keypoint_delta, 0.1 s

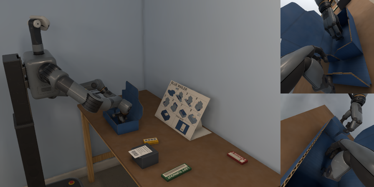R -143 940 1725, 12 99 9, -38 -3 92, 39, tips 17 25 122, 27 82 124, 6 80 124, -13 40 65. L -222 894 1919, 22 97 11, -83 13 55, 27, tips 17 -15 108, 26 -73 109, 6 -44 75, -13 -40 66. Base. Camera 1759, -1 38 93, 100 2 0

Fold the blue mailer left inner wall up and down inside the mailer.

R502515495509499472491502515t499476501i500499500m500502500r500500502 L502502500504499499496501503t500501500i499505500m500500501r500500501
